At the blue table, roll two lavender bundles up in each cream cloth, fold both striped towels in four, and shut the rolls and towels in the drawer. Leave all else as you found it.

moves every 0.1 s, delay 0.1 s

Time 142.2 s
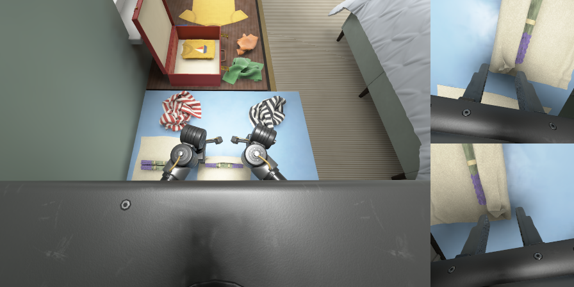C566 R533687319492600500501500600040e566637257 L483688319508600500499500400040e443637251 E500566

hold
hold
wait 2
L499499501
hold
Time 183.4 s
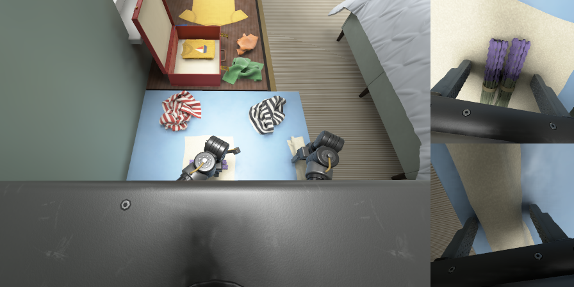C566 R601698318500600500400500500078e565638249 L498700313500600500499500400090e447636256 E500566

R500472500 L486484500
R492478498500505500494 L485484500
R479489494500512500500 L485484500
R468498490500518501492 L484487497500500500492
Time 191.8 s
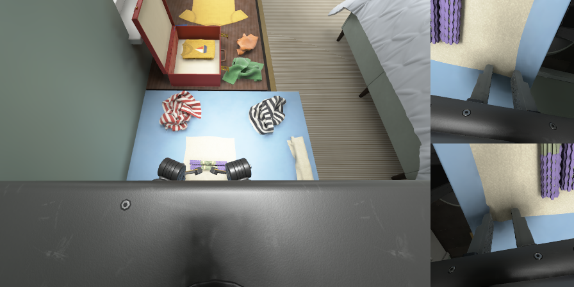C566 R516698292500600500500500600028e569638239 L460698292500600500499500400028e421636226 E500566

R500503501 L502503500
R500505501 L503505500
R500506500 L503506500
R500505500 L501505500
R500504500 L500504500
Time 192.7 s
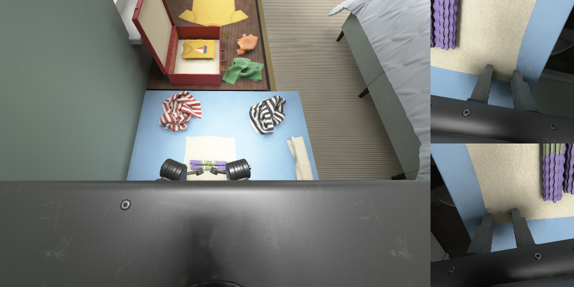C566 R516700293500600501500499600028e567638238 L461700292500600500499500400028e422636227 E500566

hold
hold
hold
R500502500500500500495 L500502500500500500496
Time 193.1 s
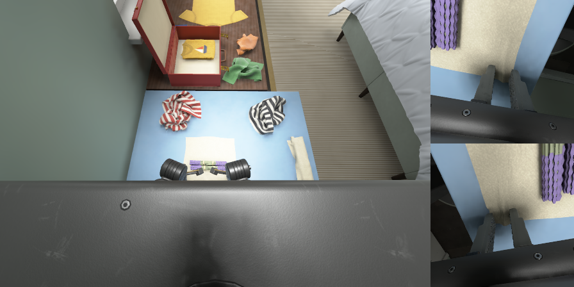C566 R516700293500600500500500600023e567638238 L461700292500600500499500400022e421636226 E500566

hold
R500502500500500500495 L500502500500500500495
hold
R501502500500501500496 L500502500500500500496
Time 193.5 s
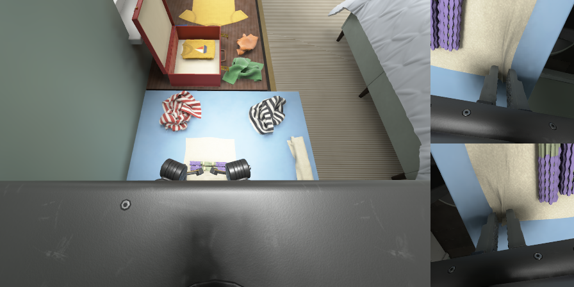C566 R516700293500600500500500600013e567638238 L461700292500600500499500400014e421636226 E500566

hold
hold
R500502500500500500497 L500502501500500500497
hold
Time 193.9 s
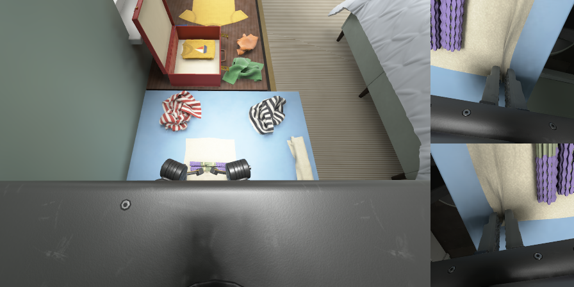C566 R516700293500600501501499600004e567638238 L462700292500600500499500400004e421636227 E500566

R501502500500500499497 L499502500500500500497
L499502500
hold
hold
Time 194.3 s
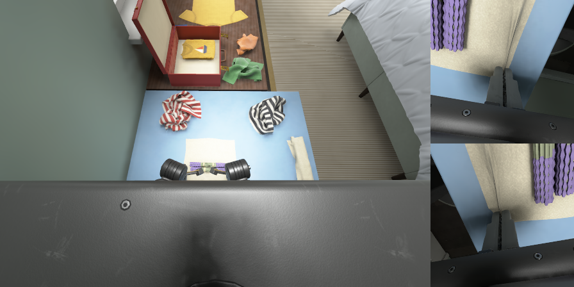C566 R516700293500600501501499600002e568638239 L462700292500600500499500400002e421636226 E500566

hold
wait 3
R500495501 L499495503
R500488503 L499488505
R500485506 L500485507
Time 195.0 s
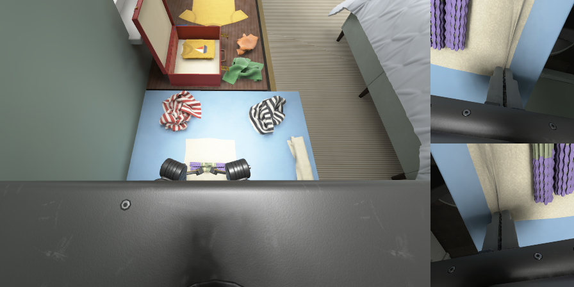C566 R516699293500600501501499600002e568638239 L461699293500600500499500400002e421636226 E500566

R501487508 L500486508
R501488508 L500487509
R500488509 L500488509
R500490512 L500490512
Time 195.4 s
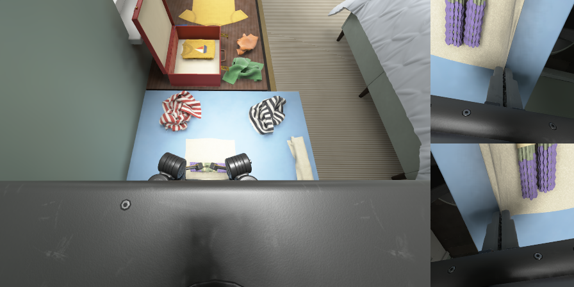C566 R516693296500600501501499600002e570638244 L461693296500600500499500400002e421636229 E500566

R500491515 L500492515
R500492517 L500493517
R500494516 L499494516
R500498514 L500497515
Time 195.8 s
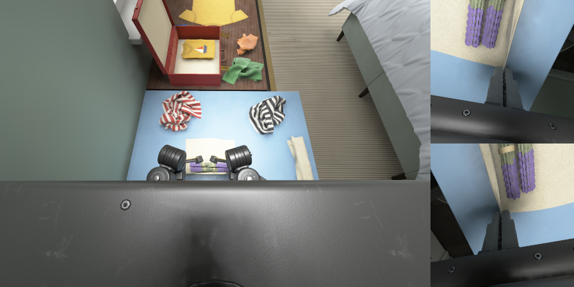C566 R516690302500600500501500600002e569637248 L461690302500600500499500400002e424637233 E500566

R500501513 L500501513
R500503512 L500503511
R500504512 L500504512
R500506512 L500505512
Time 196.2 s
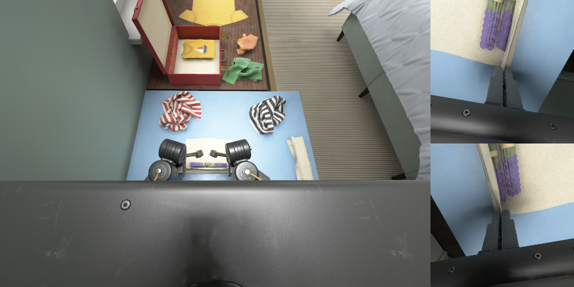C566 R516690307500600500501500600002e566637251 L461690307500600500499500400002e426638237 E500566

R500507512 L500507511
R500505508 L500505508
hold
hold
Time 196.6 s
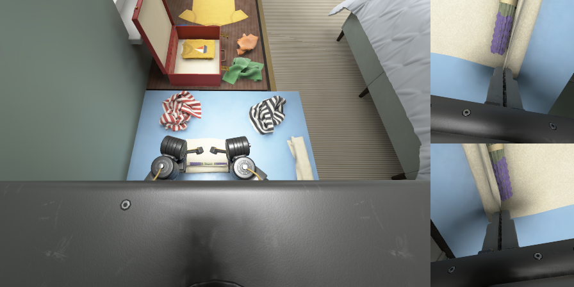C566 R516692311500600500501500600002e562637251 L462692311500600500499500400002e429638240 E500566

hold
hold
R500502501 L499502501
R500504503500500500510 L499505503500500500510
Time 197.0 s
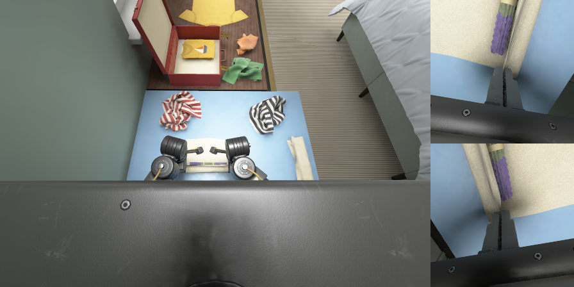C566 R516692311500600501501499600002e562637252 L462692311500600500499500400002e429638241 E500566

R500504503500500500506 L500504503500500500506
R500502502500500500505 L500502502500500500508
hold
L500500500500500500508
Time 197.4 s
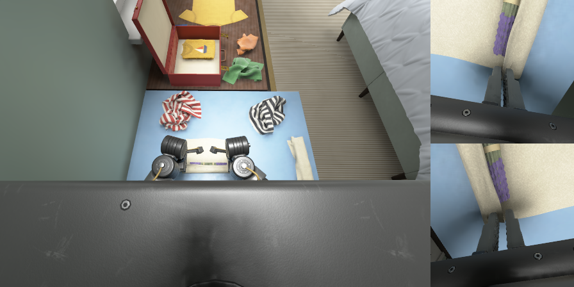C566 R516694312500600500501500600009e561637251 L461694312500600500499500400005e430638241 E500566

R500501500500500500505 L500500500
R500501501 L500500501
hold
hold
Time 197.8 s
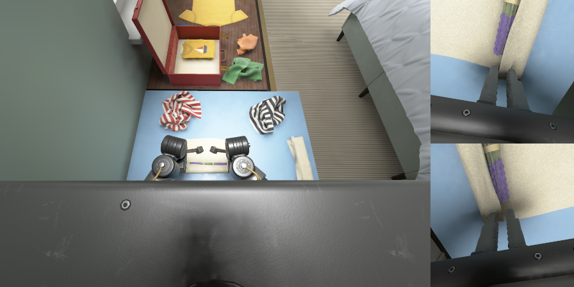C566 R516694312500600500501500600014e560637251 L461694312500600500499500400013e430638241 E500566

R501500501 L500500501
R502500502 L499500502
R502500507 L499501507
R501501511 L500502511
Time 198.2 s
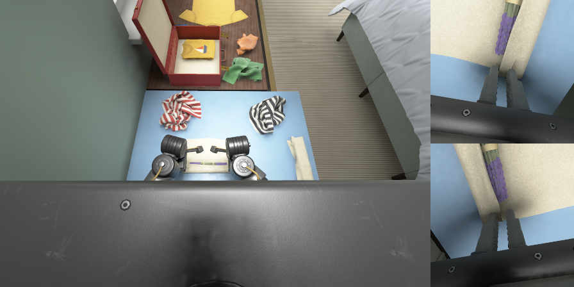C566 R517694314500600500501500600014e560637252 L461694314500600500499500400013e430638242 E500566

R500501513 L500502513
R499502514 L500502514
R500503514 L500503513
R500505512 L500504513
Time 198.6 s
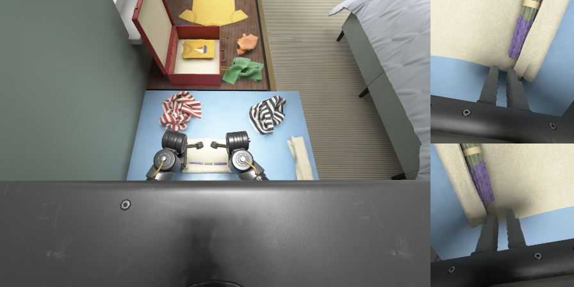C566 R517695318500600500501500600014e557637254 L461695318500600500499500400013e432638245 E500566

R500506512 L500506511
R500506512 L500506512
R500504512 L500504512
R500502512 L500502512
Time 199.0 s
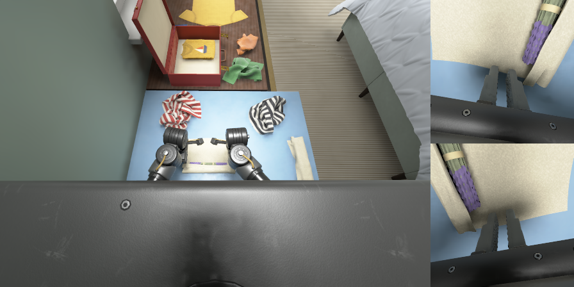C566 R517697324500600500501500600014e552636258 L461697324500600500499500400013e435637251 E500566

R500501511 L500501511
R500500512500500500505 L500500513500500500505
R500497517 L500498517
R499495523500500500510 L500495523500500500505
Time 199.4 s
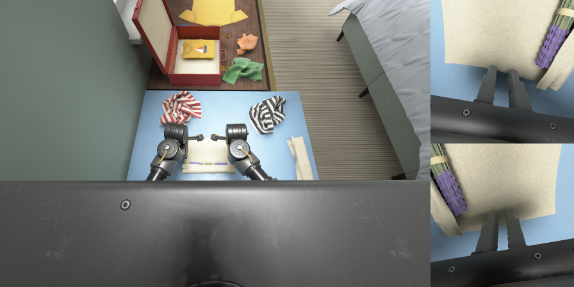C566 R517697328500600500501500600014e550635260 L461698328500600500499500400018e436637254 E500566

R499494527 L500493526
R499494525 L501493525
R500496516 L501496516
R500498505 L500499506
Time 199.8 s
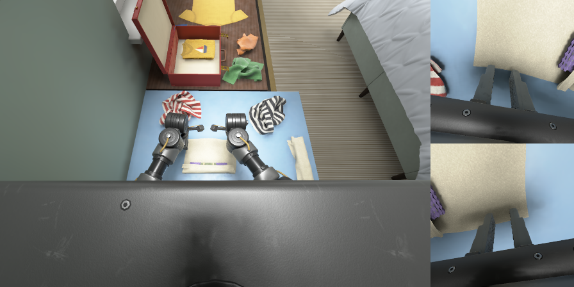C566 R516695338500600500501500600024e547633268 L461695338500600500499500400023e439635263 E500566

R500499501501500500504e504501499 L500499501501500500505
R499497508e502498505 L500497508
R499495518e497495514 L500495517
R499496517 L500496517
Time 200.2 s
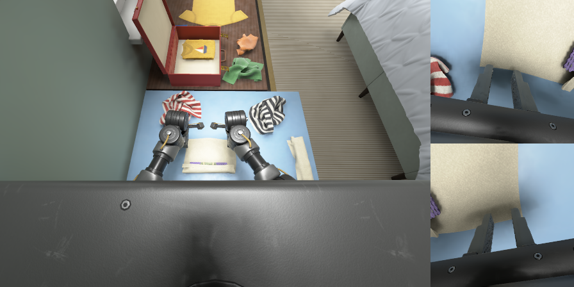C566 R516694342500600501501499600028e547633271 L461694342500600501499501400028e439635266 E500566

R500499508 L500499509
hold
hold
R500499499
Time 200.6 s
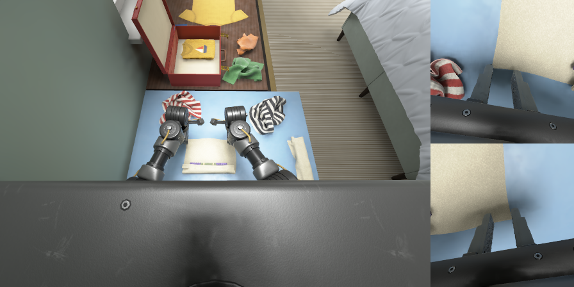C566 R516694344500600501501499600028e546631273 L461694344500600500499500400028e440633269 E500566

hold
hold
R500501502 L500501501
hold
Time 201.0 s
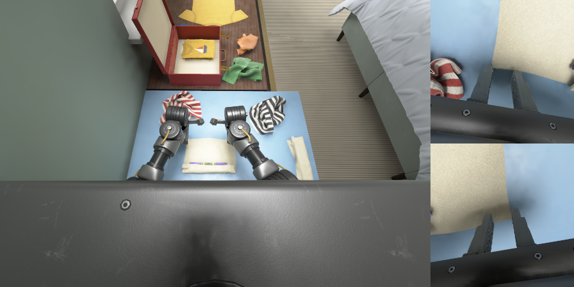C566 R516694344500600501501499600028e546631273 L461694344500600500499500400028e440634269 E500566

L500500500
hold
hold
R495497485
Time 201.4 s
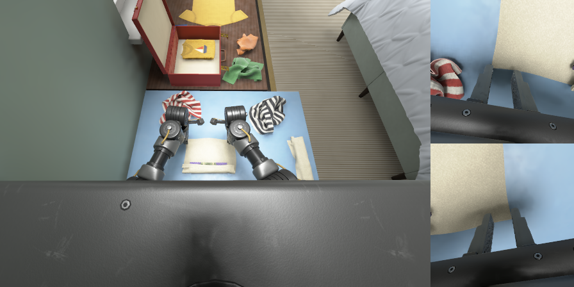C566 R516694345500600501501499600028e545631274 L461694345500600501499501400028e440633270 E500566

R489493469
R485492459
R485492459500500500503
R487496461
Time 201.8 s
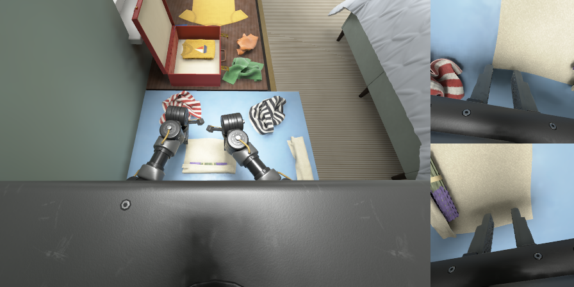C566 R512691333500600501501499600028e549634267 L461694345500600500499500400028e440633270 E500566

R489500464
R489502465
R490502464499500500503
R490502463
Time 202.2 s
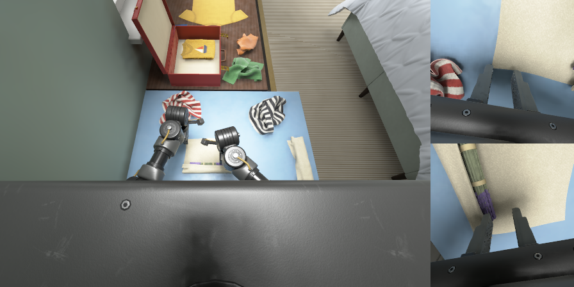C566 R506691316500600501501499600034e555636257 L461694344500600500499500400028e440633270 E500566

R491502466
R494501479
hold
R499500500
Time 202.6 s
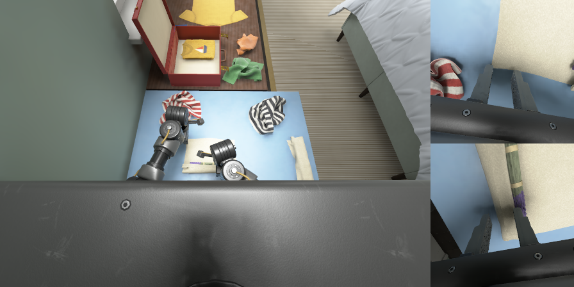C566 R504691307500600501501499600034e558637254 L461694345500600501499501400028e440633270 E500566

hold
R500500500
hold
hold
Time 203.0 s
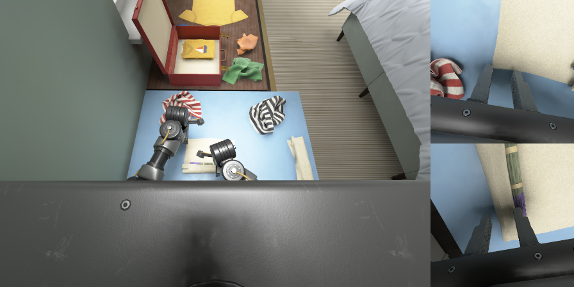C566 R504691307500600500501500600034e557637253 L461694345500600500499500400028e440633270 E500566

R501499499
hold
hold
hold
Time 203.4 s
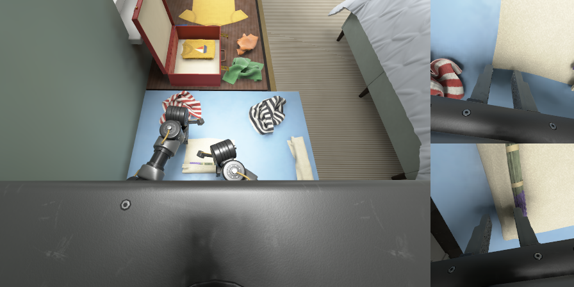C566 R504691306500600500501500600034e558637253 L461694345500600500499500400028e440633270 E500566

R500502503500500500512
R500503507500500500524
R500504510
R499504510500500500529
R500504509
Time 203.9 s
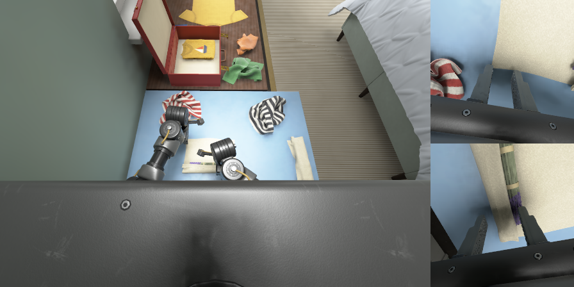C566 R504692309500600500501500600062e555637254 L461694345500600500499500400028e440633270 E500566

R500503509
R500504506
R500505503
R500506501
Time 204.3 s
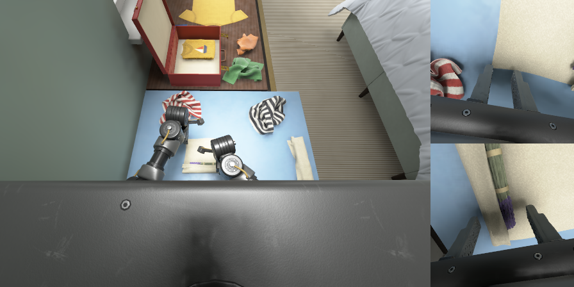C566 R504694312500600500501500600069e553637255 L461694345500600500499500400028e440633270 E500566

R500506501
R500503501
R500500502
R500498503
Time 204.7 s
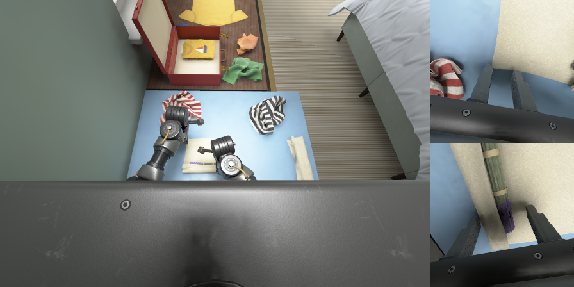C566 R504696313500600500501500600069e552637254 L461694345500600500499500400028e440633270 E500566

R500497503
R500498503
R500498503
R500499503
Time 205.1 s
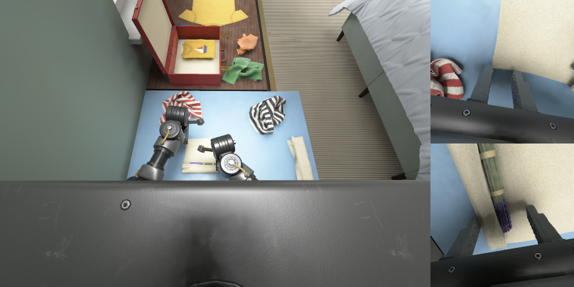C566 R504695314500600500501500600069e552636256 L461694345500600500499500400028e440633270 E500566

R500499503
R500499503
R500498503
R500497503
